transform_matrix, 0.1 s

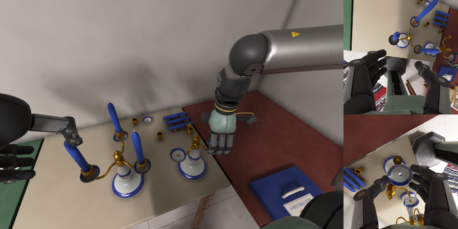R 384 -274 212, -2 2 -100, -94 35 3, 51, tips 0 -35 145, 23 30 146, 0 33 147, -23 26 146. L 351 121 402, 32 -13 -94, 9 -98 17, 64, tips 0 42 145, 23 -40 147, 0 -40 147, -23 -40 147. Base. Camera 133 -28 620, 71 -26 -66, -34 -94 0
right matrix: -0.347 -0.938 -0.022 0.384 -0.938 0.347 0.021 -0.274 -0.012 0.028 -1.000 0.212; gripper: 0.051; thumb: 0.000 -0.035 0.145; index: 0.023 0.030 0.146; middle: 0.000 0.033 0.147; ring: -0.023 0.026 0.146
left matrix: 0.943 0.094 0.318 0.351 0.141 -0.981 -0.129 0.121 0.300 0.167 -0.939 0.402; gripper: 0.064; thumb: 0.000 0.042 0.145; index: 0.023 -0.040 0.147; middle: 0.000 -0.040 0.147; ring: -0.023 -0.040 0.147
base: 0.000 0.000 0.000

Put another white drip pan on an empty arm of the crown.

right matrix: -0.347 -0.938 -0.022 0.380 -0.938 0.347 0.022 -0.291 -0.013 0.028 -1.000 0.207; gripper: 0.036; thumb: 0.000 -0.027 0.143; index: 0.023 0.026 0.145; middle: 0.000 0.025 0.145
left matrix: 0.943 0.094 0.318 0.351 0.142 -0.981 -0.130 0.120 0.300 0.167 -0.939 0.402; middle: 0.000 -0.041 0.147; ring: -0.023 -0.039 0.147
